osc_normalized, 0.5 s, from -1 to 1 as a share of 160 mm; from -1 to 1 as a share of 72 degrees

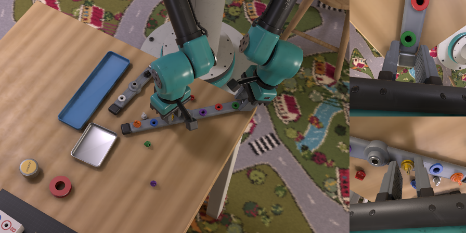R 741 -34 36, 0 0 -100, 76 -65 0, 22. L 667 159 22, 15 -37 -92, -93 -37 0, 27. Camera 1473 47 1301, -50 -5 -87, -13 99 2

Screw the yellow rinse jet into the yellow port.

[0.000, 0.000, 0.000, -0.006, -0.004, 0.769, 0.53, 0.000, 0.000, 0.000, 0.000, 0.000, 0.000, 1.00]
